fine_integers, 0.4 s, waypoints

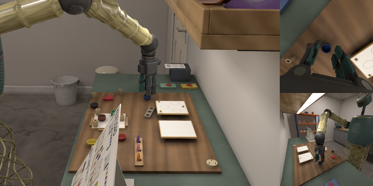R 845 83 64, 0 0 -100, 48 -88 0, 46. Base. Camera 743 -1416 660, 4 92 -38, 100 -4 2
84540,8280,6371,-30388,-7832,-23,4603,0,0,0

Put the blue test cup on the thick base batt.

84606,8230,3539,-30389,-7839,-56,4601,21,0,1
